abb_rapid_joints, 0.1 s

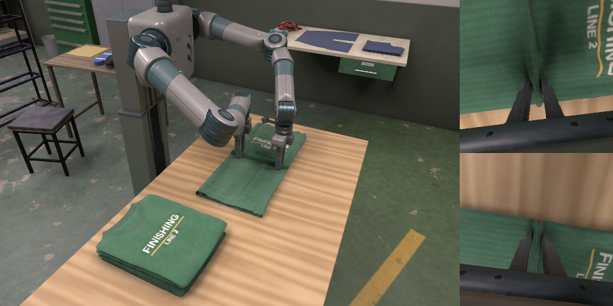R joints 71 33 -103 126 -117 81 106, 414 -115 17, 0 0 -100, 16 99 0, 21. L joints 85 -9 -118 67 -83 63 66, 596 -144 17, 0 -1 -100, 16 99 -1, 22. Torso joints 760. Base. Camera 720 -1303 872, -23 79 -57, 96 29 1
T_ROB_R: MoveAbsJ [70.8,32.6,-103.4,126.1,-117.5,81.5,106.5], vmax, fine, tool0;
T_ROB_R: g_MoveTo 21.4;
T_ROB_L: MoveAbsJ [85.3,-9.0,-117.8,67.1,-83.5,62.9,66.5], vmax, fine, tool0;
T_ROB_L: g_MoveTo 21.8;
Set_torso [759.5];
Set_base [0.0,0.0,0.0];

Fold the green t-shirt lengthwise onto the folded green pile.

T_ROB_R: MoveAbsJ [70.5,31.9,-103.3,125.5,-117.6,81.4,106.6], vmax, fine, tool0;
T_ROB_R: g_MoveTo 16.5;
T_ROB_L: MoveAbsJ [85.6,-8.7,-118.6,67.5,-83.0,62.2,66.4], vmax, fine, tool0;
T_ROB_L: g_MoveTo 15.9;
